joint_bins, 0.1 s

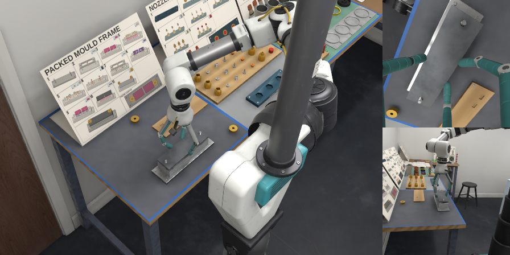R joints 76 51 -103 106 -107 70 -119, 426 -188 862, 2 -1 -100, 100 -2 2, 59, tips 0 -46 199, 26 17 199, -26 18 198. Torso joints 468. Base. Camera -283 517 2182, 43 -46 -78, -72 -69 1

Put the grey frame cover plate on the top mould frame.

128 128 128 128 128 128 128 64 128 128 128 128 128 128 128 128 128 128 128 128 128
